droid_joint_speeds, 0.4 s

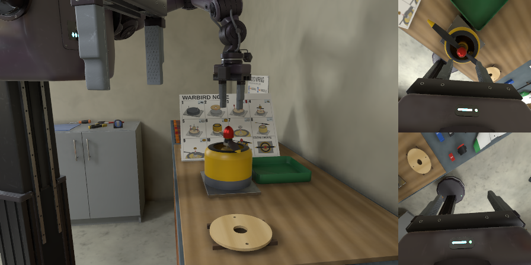R joints -22 134 26 119 -65 33 145, 421 -292 370, 0 0 -100, 0 -100 0, 110. L joints 130 52 -136 117 -68 15 -151, 431 262 276, 0 0 -100, 87 -49 0, 55. Torso joints 898. Base. Camera 592 -578 374, -29 93 -21, 95 30 -1

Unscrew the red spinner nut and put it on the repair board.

[-0.01, 0.00, 0.00, 0.00, 0.00, 0.00, 0.00, 0.00, -0.08, 0.02, 0.06, -0.02, -0.02, -0.04, -0.02, 0.50, 0.000, 0.000, 0.000, 0.000]
